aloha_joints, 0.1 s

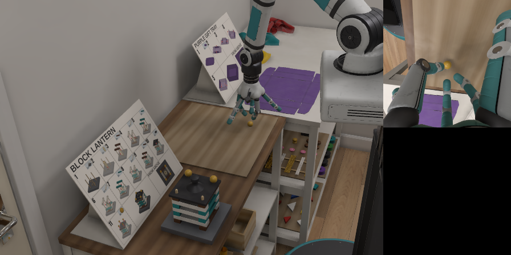R joints 39 56 111 1 14 15, 409 -278 63, 0 1 -100, 58 -82 -1, 30, tips 0 -23 147, 113 -37 129, 13 19 147, -14 18 146, -110 -35 132. Torso joints 865. Base. Camera 230 1394 1074, 21 -82 -54, -98 -21 -5
[0.676, 0.972, 1.932, 0.018, 0.241, 0.262, 0.19, 0.000, -0.023, 0.147, 0.113, -0.037, 0.129, 0.013, 0.019, 0.147, -0.014, 0.018, 0.146, -0.110, -0.035, 0.132, 0.865, 0.000, 0.000, 0.000]

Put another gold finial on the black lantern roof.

[0.675, 0.984, 1.927, 0.012, 0.234, 0.269, 0.19, 0.000, -0.023, 0.147, 0.113, -0.037, 0.129, 0.014, 0.019, 0.147, -0.014, 0.018, 0.146, -0.113, -0.036, 0.129, 0.865, 0.000, 0.000, 0.000]
